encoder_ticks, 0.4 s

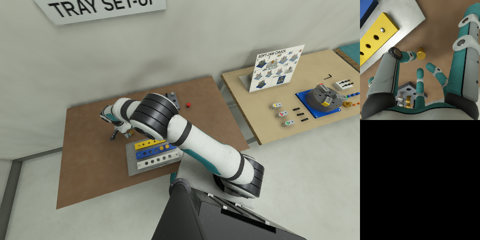R joints -81 54 80 0 46 48, 153 625 87, 0 0 -100, 83 55 0, 32, tips 0 -26 146, 109 -35 133, 13 18 146, -13 19 146, -113 -37 129. Torso joints 803. Base. Head 18 66. Camera -3 209 875, 39 12 -91, 30 -95 0
1122,2667,2954,2050,2568,2593,32,0,-26,146,109,-35,133,13,18,146,-13,19,146,-113,-37,129,803,0,0,2048,2248,2796

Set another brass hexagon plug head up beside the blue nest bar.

1120,2692,2940,2050,2558,2611,35,0,-26,147,113,-36,129,15,20,147,-15,21,147,-113,-36,129,803,0,0,2048,2248,2796
